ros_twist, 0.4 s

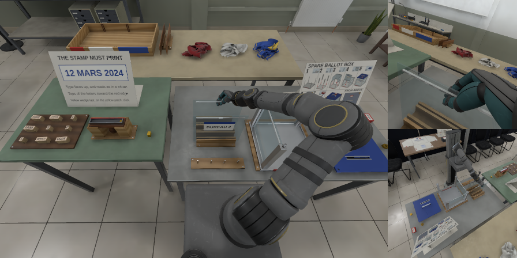R 575 34 215, 5 50 -86, 100 2 7, 0, tips 13 34 104, 17 45 105, 4 44 105. Base. Head 0 56. Camera 11 158 819, 56 0 -83, 0 -100 0

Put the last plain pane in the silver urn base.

twist: {linear: {x: 0.004, y: 0.000, z: 0.138}, angular: {x: 0.00, y: 0.00, z: 0.00}}
gripper: {position: 0.000}
thumb: {thumb_x: 0.000, thumb_y: 0.000, thumb_z: 0.000}
index: {index_x: 0.000, index_y: 0.000, index_z: 0.000}
middle: {middle_x: 0.000, middle_y: 0.000, middle_z: 0.000}
cmd_vel: {linear: {x: 0.000, y: 0.000}, angular: {z: 0.000}}
head: {pan: 0.00, tilt: 0.00}
